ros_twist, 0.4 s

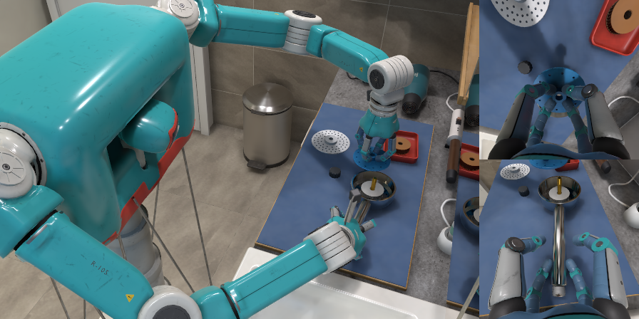R 508 93 49, 9 77 -64, 64 -53 -55, 46, tips 0 -36 123, 35 0 123, 0 24 125, -24 0 125. L 512 305 96, -1 0 -100, 38 92 0, 17, tips 0 15 122, 15 0 122, 0 -15 122, -15 0 122. Base. Camera 544 -600 832, -28 70 -66, 93 36 -2

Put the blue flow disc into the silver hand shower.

right_twist: {linear: {x: 0.000, y: 0.000, z: 0.000}, angular: {x: 0.00, y: 0.00, z: 0.00}}
right_gripper: {position: 0.031}
right_thumb: {thumb_x: 0.000, thumb_y: 0.000, thumb_z: 0.000}
right_index: {index_x: 0.000, index_y: 0.000, index_z: 0.000}
right_middle: {middle_x: 0.000, middle_y: 0.000, middle_z: 0.000}
right_ring: {ring_x: 0.000, ring_y: 0.000, ring_z: 0.000}
left_twist: {linear: {x: 0.040, y: -0.104, z: -0.003}, angular: {x: 0.00, y: 0.00, z: 0.00}}
left_gripper: {position: 0.001}
left_thumb: {thumb_x: 0.000, thumb_y: 0.000, thumb_z: 0.000}
left_index: {index_x: 0.000, index_y: 0.000, index_z: 0.000}
left_middle: {middle_x: 0.000, middle_y: 0.000, middle_z: 0.000}
left_ring: {ring_x: 0.000, ring_y: 0.000, ring_z: 0.000}
cmd_vel: {linear: {x: 0.000, y: 0.000}, angular: {z: 0.000}}
